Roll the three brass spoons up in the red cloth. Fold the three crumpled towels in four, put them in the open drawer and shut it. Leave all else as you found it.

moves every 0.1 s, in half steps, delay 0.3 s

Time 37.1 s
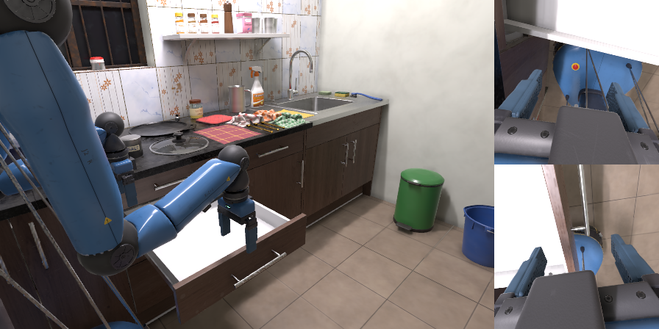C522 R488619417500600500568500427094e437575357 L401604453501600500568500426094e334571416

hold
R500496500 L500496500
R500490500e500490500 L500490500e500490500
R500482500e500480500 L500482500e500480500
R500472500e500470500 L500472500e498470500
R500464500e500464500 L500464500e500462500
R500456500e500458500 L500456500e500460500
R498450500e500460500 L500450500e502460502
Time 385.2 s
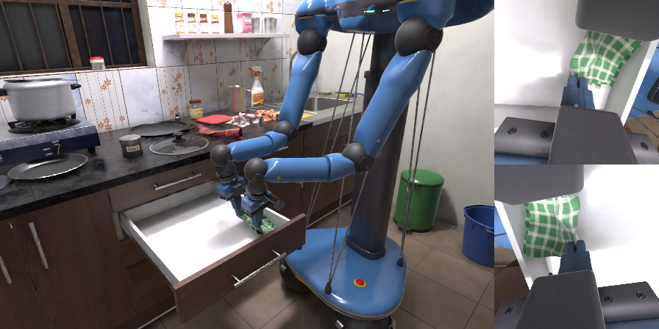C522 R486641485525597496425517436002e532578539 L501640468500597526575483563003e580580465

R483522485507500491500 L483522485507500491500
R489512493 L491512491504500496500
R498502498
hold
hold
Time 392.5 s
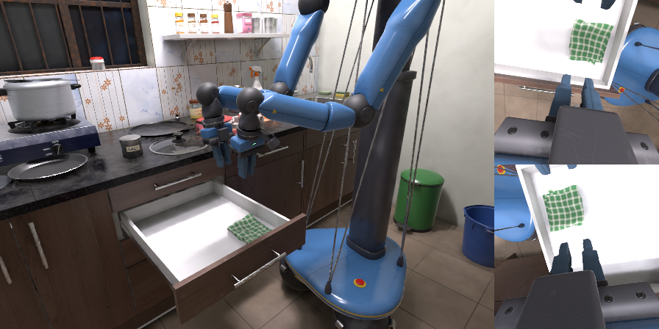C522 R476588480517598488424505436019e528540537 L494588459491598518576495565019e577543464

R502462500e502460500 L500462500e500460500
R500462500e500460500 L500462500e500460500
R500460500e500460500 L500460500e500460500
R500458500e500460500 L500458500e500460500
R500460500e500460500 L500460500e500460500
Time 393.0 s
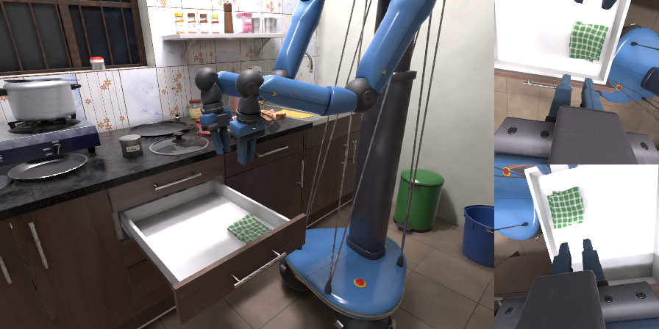C522 R476577480517598488424505436019e528529537 L494577459491598518576495565019e577531464

R500464500e500460500 L500464500e500460500
R500472500e502462502 L500472500e502462500
R500480500e502472502 L502480500e502472500
Re502488500 L502490500e502488500
R500496500 L500496500
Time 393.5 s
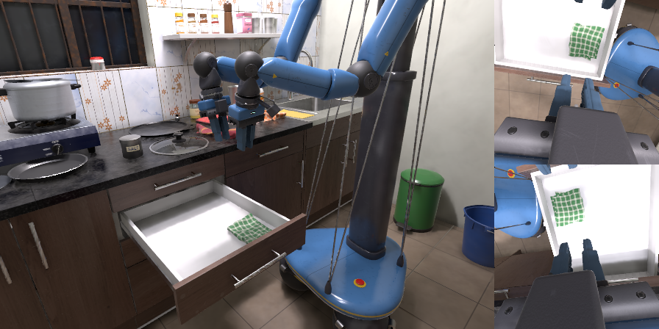C522 R476566480517598488424505436019e528517537 L494566459491598518576495565019e577520464

hold
hold
hold
hold
B500500498
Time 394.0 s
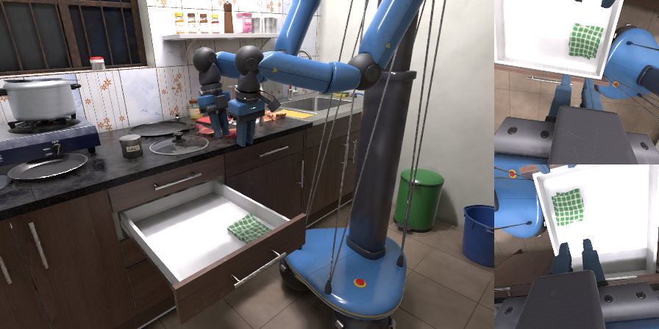C522 R476563480517598488424505436019e528514537 L494563459491598518576495565019e577516464

B499498491
B498495482
B497493473
B496491464
B495489456
B494488449
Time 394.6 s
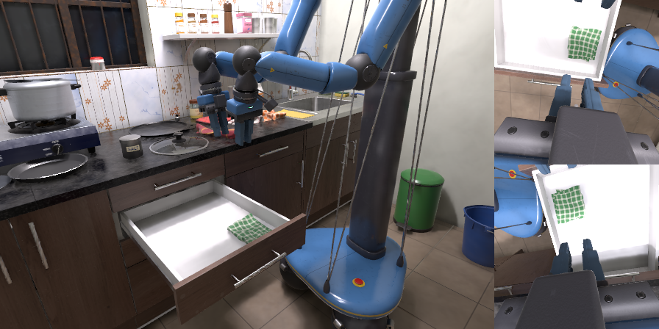C522 R475563484516598488422505438019e528514540 L492563463491598519578495562019e575516466

B493486442
B492484436
B491483431
B491483427
B491482423
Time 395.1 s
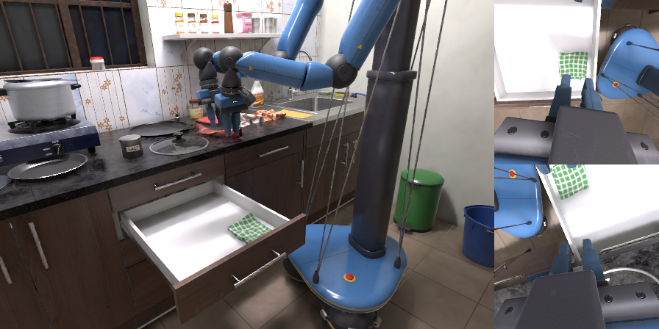C522 R468563520514598485411505455019e533514567 L481563496496598520589495545019e562516483

B490481422
B490481421
B490482421
L502498500 B491482422
B491482425
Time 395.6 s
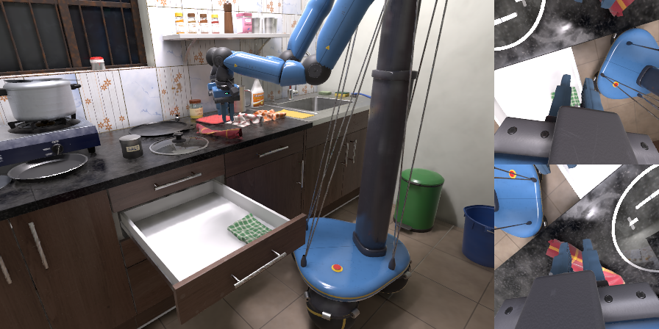C522 R472563572509598481402505483019e548514598 L477563545502598520598495517019e551516510

B491483428
B491484432
B493485437
R502498498 B494486443
B494488450
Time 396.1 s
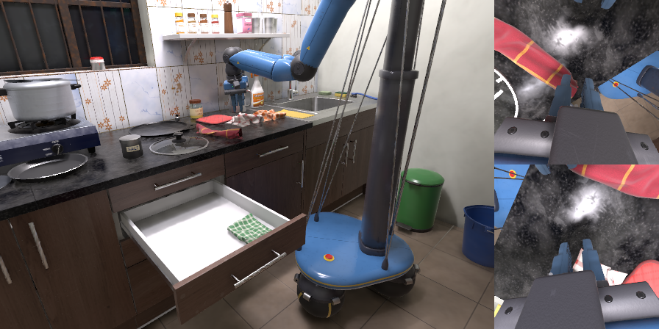C522 R489563616503598480401505510019e566514618 L487563589507598519599495491019e548516532

B495490458
B496492467
B497494475
B498496483
B500498492
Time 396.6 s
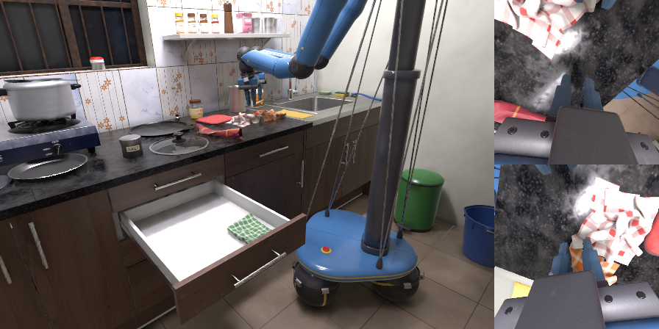C522 R512563648499598479405505531019e588514634 L503563622511598517595495469019e551516554

hold
hold
hold
hold
hold
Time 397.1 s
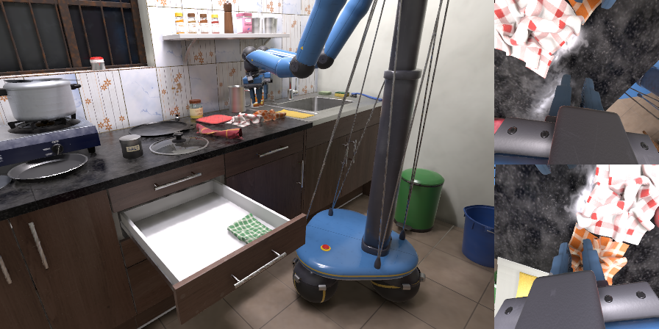C522 R517563653498598480407505535019e592514636 L507563628511598517593495465019e551516557

hold
B500501507
B501502522
B502504538
B503505551
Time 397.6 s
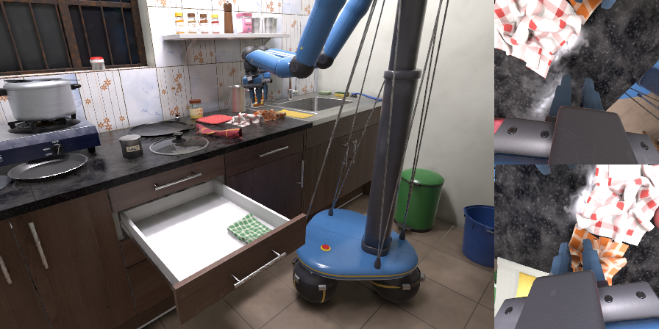C522 R516563653498598480407505535019e592514636 L507563628512598517594495465019e551516557

B503506560
B503507564
B503507561
B503505553
B502503542
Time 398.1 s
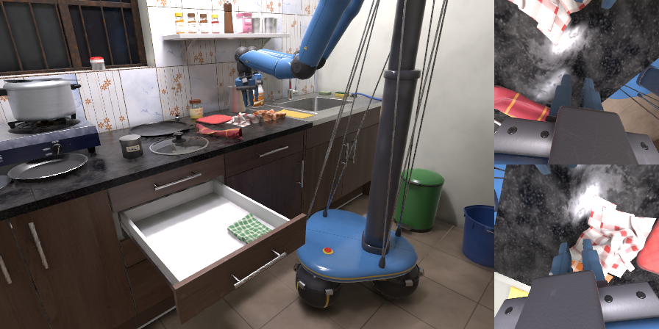C522 R501563634501598479402505520019e579514629 L496563608509598518598495480019e551516545

B501502526
hold
hold
B500500500
R500506500e500506500 L500506500e500506500
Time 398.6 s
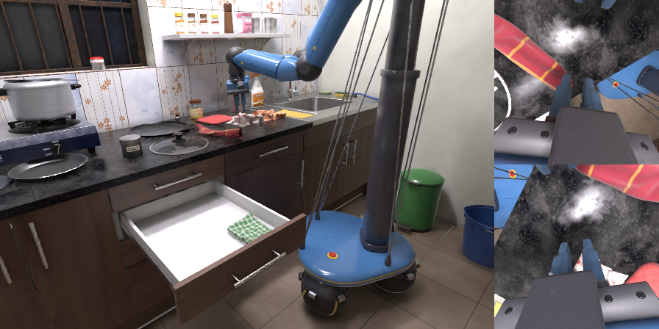C522 R488563610505598480400505502019e565514618 L488563583506598520600495498019e553516531

R500520498e500520500 L500520498e500520500
R500536498e500534500 L500536498e500534500
R500546500e500540500 L500546500e500540500
R500546500e500540500 L500546500e500540500
R500542502e500540500 L502542500e500540500
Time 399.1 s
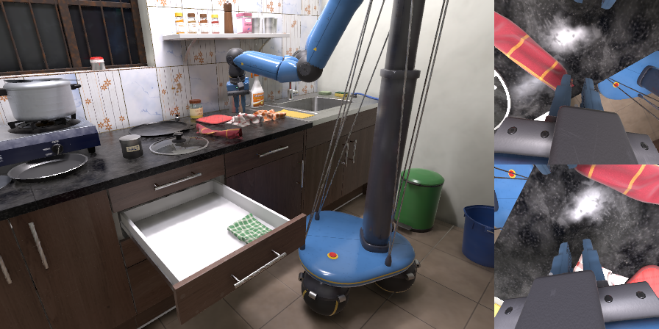C522 R488565610505598480400505502019e565516618 L488565583505598520600495498019e553518531

R500536500e500540500 L502536500e500540500
R500522500e498536500 L500524500e498536500
hold
R500500500
hold
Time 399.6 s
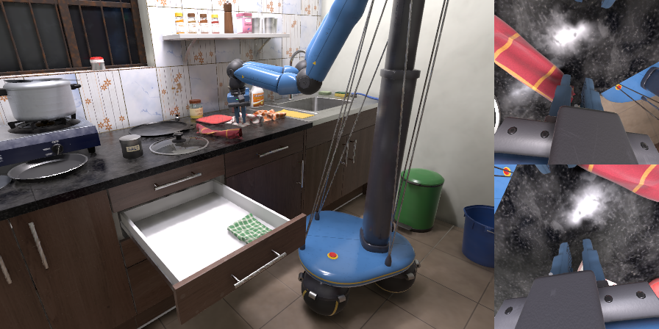C522 R488578610505598480400505502019e565527618 L488578583505598520600495498019e553530531

L502500500
hold
R497500506500494500504 L501500508500496500505
R488500523502482502500 L500502528502486502500
R481502538502472504500 L502502544502476502500
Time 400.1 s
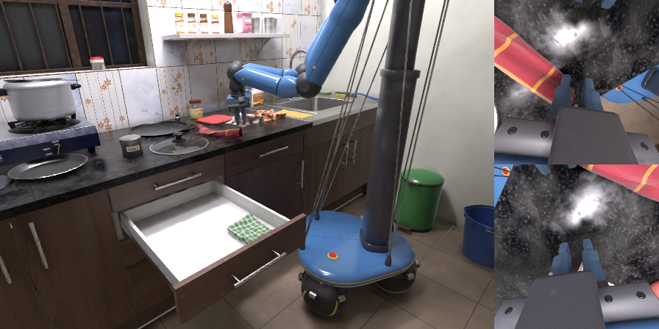C522 R488579610505598480400505502019e565529618 L488579583505598520600495498019e553532531

R480502542502468502500 L504502550500472502500
R480502542502468502500 L504502550500474502500
R480502542502468504500 L502502550502474502500
R479502540502466504500 L502502548502474504500
R478500542502466504500 L502500548502474504500
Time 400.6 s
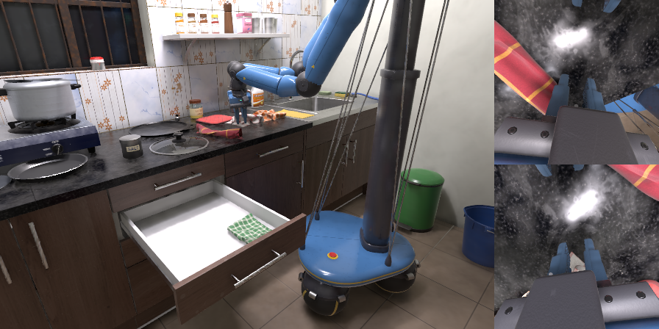C522 R485579617507598482401504483023e560526621 L489579591501598521599496514024e554531534

R478500542502468504500 L502502548502472502500
R480502542502468504500 L502502548500472502500
R480502542502468504500 L502500548500474502500
R478502542502468504500 L502500548502474502500
R478502542502468504500 L502500548502474504500
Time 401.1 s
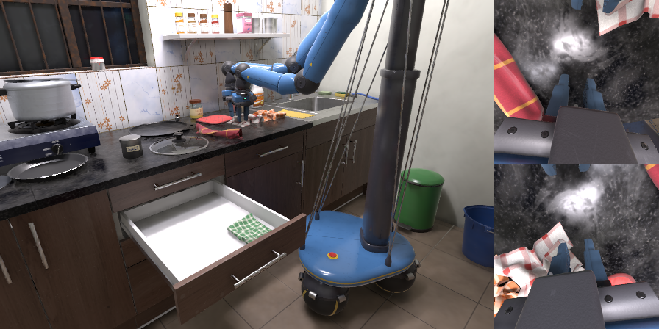C522 R479580628509599487412502453023e552521625 L489580605493597522592498539024e553529540

R477502540502468504500 L504502548502474504500
R478500542502468504500 L502502548502474502500
R478500542502468504500 L502502546500474502500
R481500536502474504500 L501500540500478504500
R492500519502486502500 L502500522502488502500
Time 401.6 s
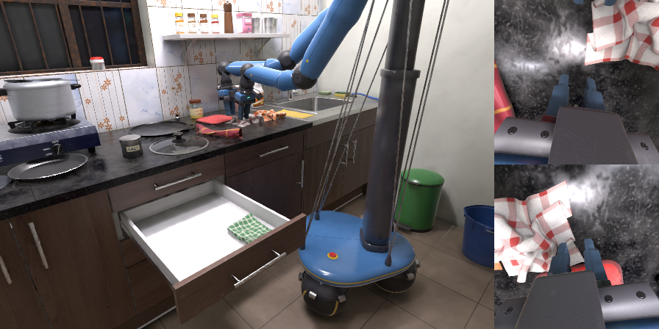C522 R472581640509599491431500428023e545513630 L490580618485597520579499561024e553525548

L502498504
hold
hold
R500512500500504502500 L498514502496492496500
R502528502502506504500 L497528506491484493500
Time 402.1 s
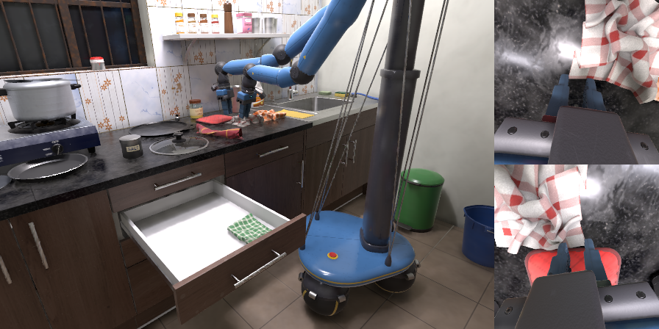C522 R469581648509599494446500416023e540507633 L490581626481597518568500573024e552522554

R502534502502506504500 L495530510491482491500
R502530502500506502500 L495528508493484491500
R500524502500504502500 L496524504497490494500
R500520500 L500520500
R500518498 L500518500
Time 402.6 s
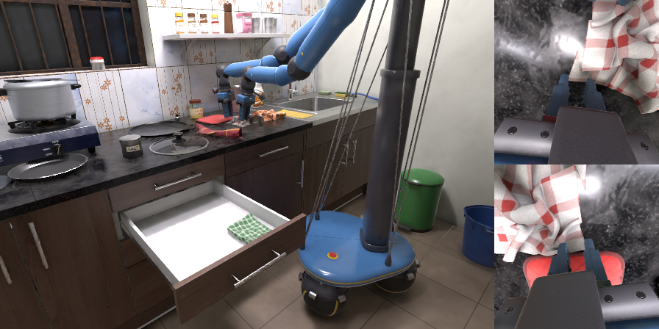C522 R469586647507600495443500418023e541508632 L490586627484598512561500579024e548517559

R500516500 L500516500
R500510502 L500510500
hold
hold
hold
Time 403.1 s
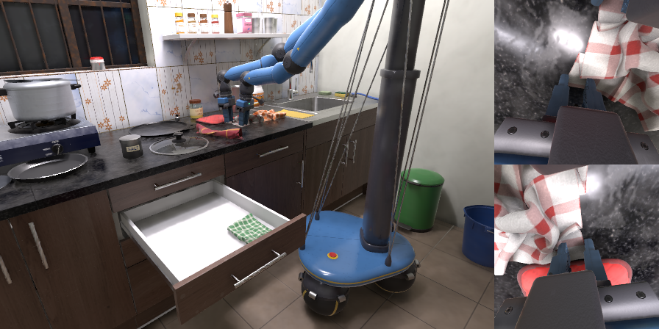C522 R469592648506600495441500419023e539505633 L489592628487599510558500582024e545513562

R502500500 L503498508
R504500502 L503500514
L501498512
hold
hold
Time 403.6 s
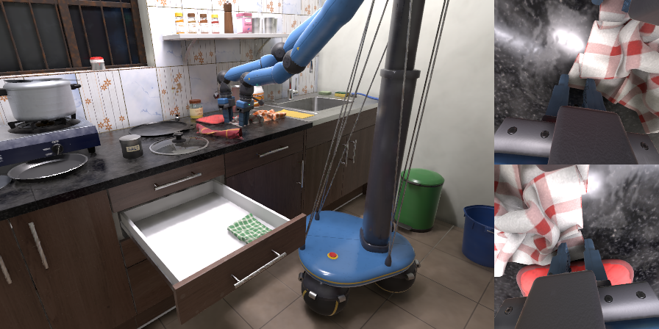C522 R469592648506600495441500419023e539505633 L489592629487599510558500582024e545512563

hold
R500500500 L500500498
R500502500 L500502500
R500504500 L500506500
R500506500 L500506500
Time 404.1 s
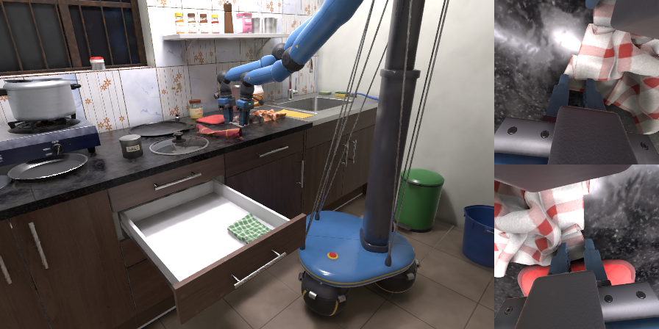C522 R470592648506600495441500419023e539506633 L489592630487599510558500582024e545510564

R502508500 L500506500
R502510500
hold
R502508500 L502508498498500500500
L505508494
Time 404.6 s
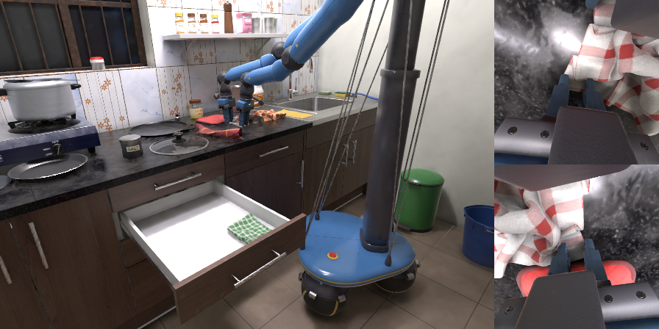C522 R469593648505600496441500419023e538504634 L489593630486599510558500582024e544509565

L507508491
L507510491
L507510491
R502506500500500498492 L507510489498500500492
R500506496 L503510490
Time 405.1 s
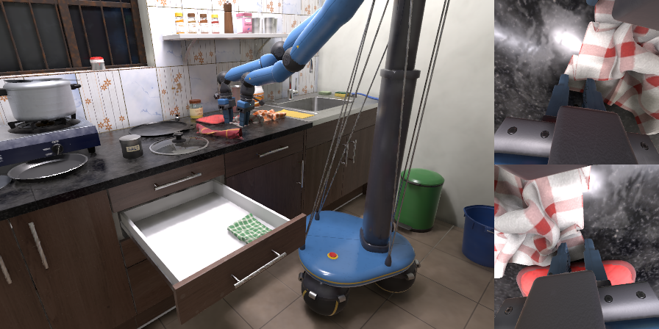C522 R469593648505600496441500419023e538504634 L490593630486599510558500582024e545511564

R497508494498500500490 L501512490498500498490
R497508492498500500491 L497512488
R497508492500500498493 L495510486498500500493
R497508490 L495510486498500500493
R497508490498500500495 L495510488500500500495
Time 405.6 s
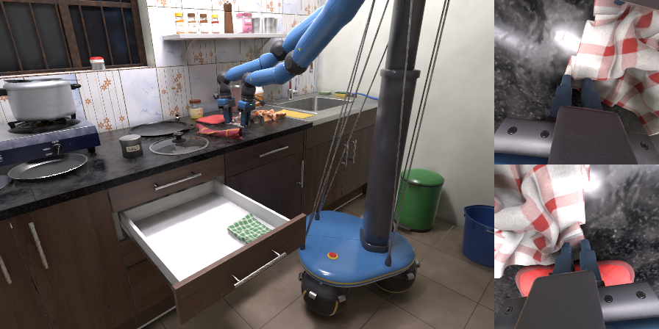C522 R469593648505600496441500419014e537503634 L491593628486599510558500582014e546513562

hold
hold
hold
L500508496
hold
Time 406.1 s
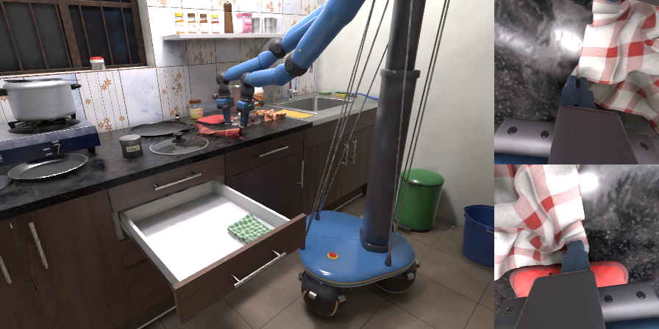C522 R468593646505600496441500419000e535500633 L490593626486598511558499582005e546515560

hold
R504506498500500498500
hold
hold
hold
hold
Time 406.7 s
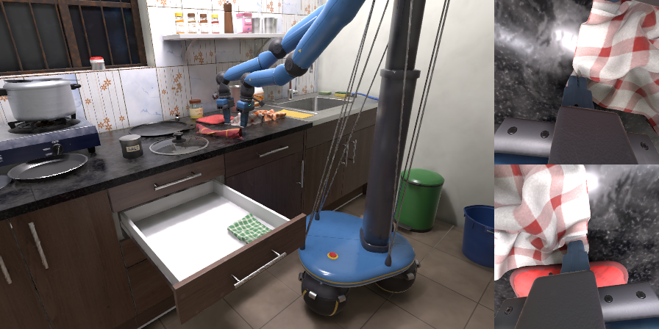C522 R468593646505600496441500419000e535500633 L489593626486598510558500582001e546515560

R502498498 L504500496
R504490498 L505490494
R504482498 L505482494
R504478498 L506476495
R504476498 L506478495
R504478498 L504480496
R504490498 L502488498
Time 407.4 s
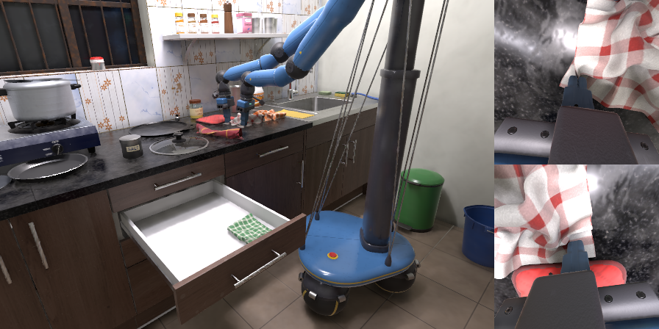C522 R468591646506600496441500419000e538505632 L490591625486599510558500582001e548517558

hold
hold
hold
L502500500
hold
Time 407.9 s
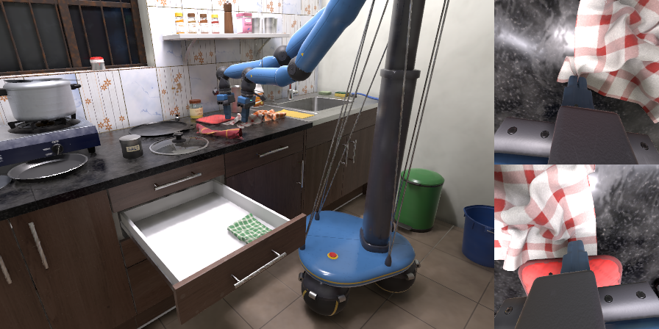C522 R469587645506600496441500419000e541509631 L491587624486599510558500582001e549519557

R500500502 L502502502
hold
hold
hold
R498500498500504500534 L498500498498502496531
R496500496502506500500 L498502496497506494500
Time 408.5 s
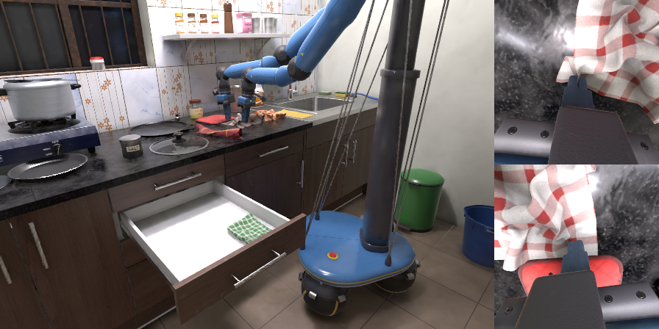C522 R469587646506600496441500419000e541508632 L491587625486599510558500582001e549519557

R494502497502506500500 L498502496497506494500
R494504499502506498500 L498502496495506494500
R494502499500506498500 L496502498495506492500
R494502497500506500500 L496504498497506494500
R496508498 L498508496500504496500
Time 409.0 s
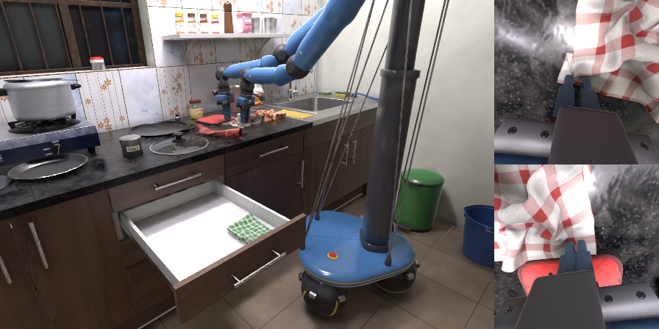C522 R468588645506600496438501421011e539507631 L491587624490599509560499580020e547517558

R496512498 L500514496
R496514498 L498516498500500500500
R498512498e466446505 L500516498
Re480466504
L500502500
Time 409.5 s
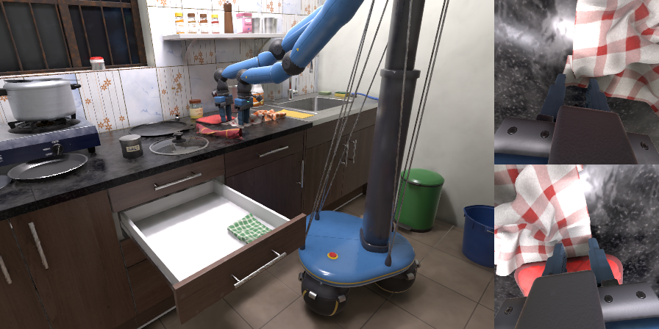C522 R466590645507600496435501424034e535500632 L490590623494600507563498577032e544513560

hold
hold
hold
R502502500
R502504500
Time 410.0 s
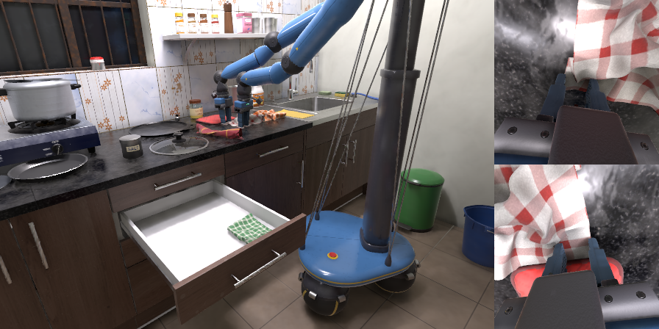C522 R466591644506600496436501424034e530493633 L490592623494600507563499577032e543513561

hold
hold
hold
Re496488500
hold
R500500500
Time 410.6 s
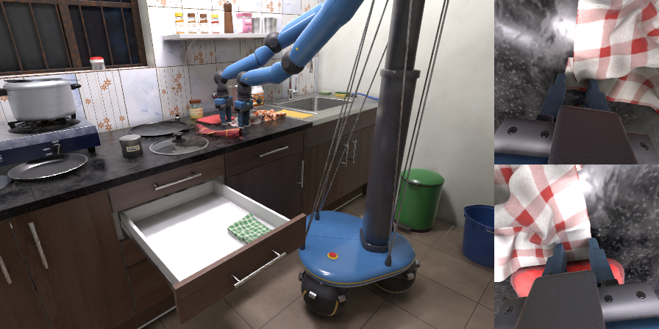C522 R466592644506600496436501424034e530493633 L490592623494600507563499577032e543513561

hold
hold
hold
hold
hold
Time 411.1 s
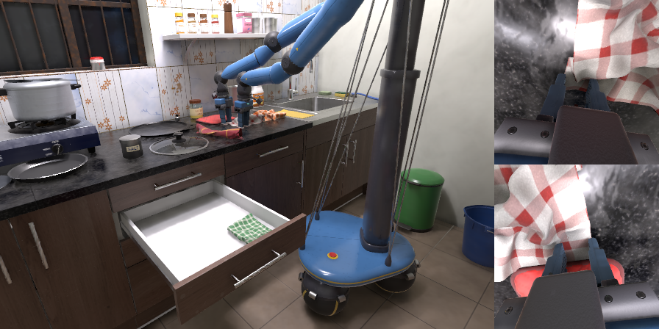C522 R466592644506600496436501424034e530493633 L490592623494600507563498577032e544513561

hold
hold
hold
Re504506498
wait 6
R496488500e520534494
R498478500e537562491
R504484498502500500500e528544494
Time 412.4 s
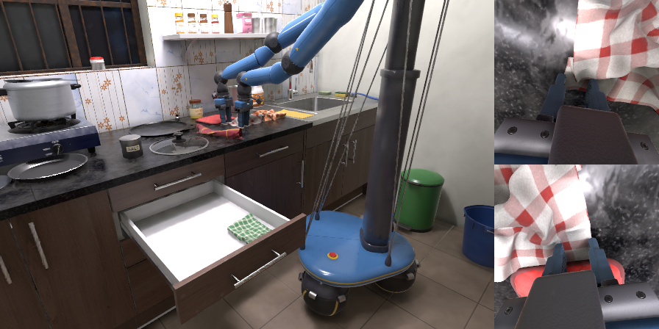C522 R466592644507600496436501424034e530494633 L490592623494600507563498577032e544513561

hold
hold
hold
L500498500
R500498502e506514499 Le502510498
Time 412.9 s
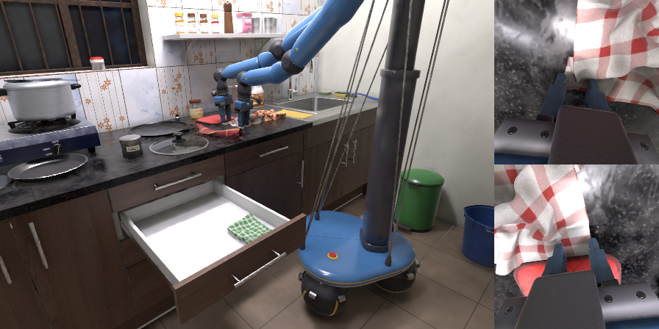C522 R466589644506600497436502424034e536502631 L490592623494600507563499577032e544513561

R500496500e512532499 Le504522496
Re514542499 Le506532495
R500500500e512544499 Le506534495
Re510538499 Le504532496
Re506528499 L500500500e502522498
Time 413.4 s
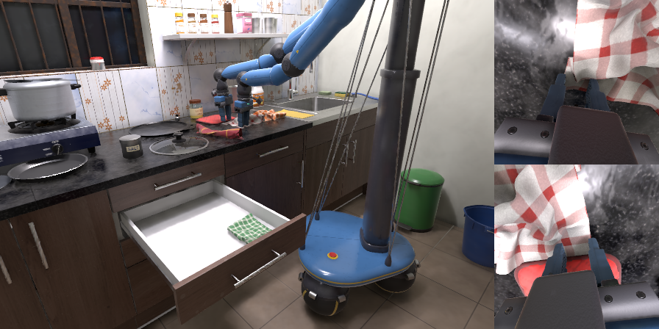C522 R466589644506600497436502424034e537505631 L490592623494600507563498577032e544515560

L500500500e500510500
hold
hold
hold
R500508500
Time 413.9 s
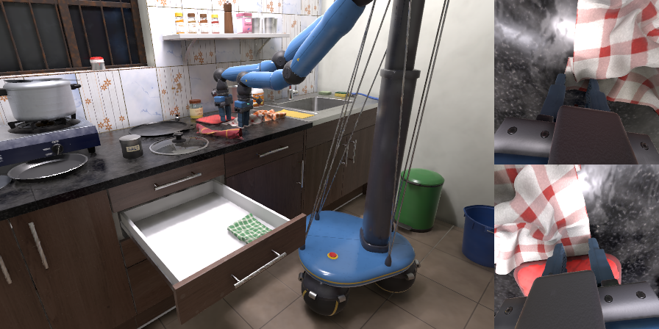C522 R466589644506600497436502424034e539514631 L490592623494600507563498577032e545522559

R500514500
R500516500498500500500
R500514500
R500508500
hold
